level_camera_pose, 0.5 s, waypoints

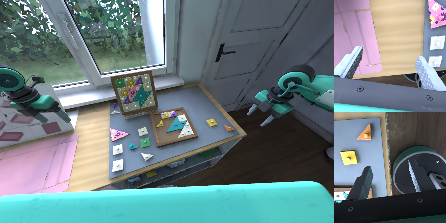R 415 409 317, 0 100 -1, 43 -1 -90, 60. L -481 386 289, 0 100 -1, 100 0 2, 89. Base. Head -2 49. Camera 1403, 0 75 66, 100 0 0
R604602329500600499543499410060 L380597322500600499600500502089 B500500500 E500500

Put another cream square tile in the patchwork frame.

L412630318500600500599500484028
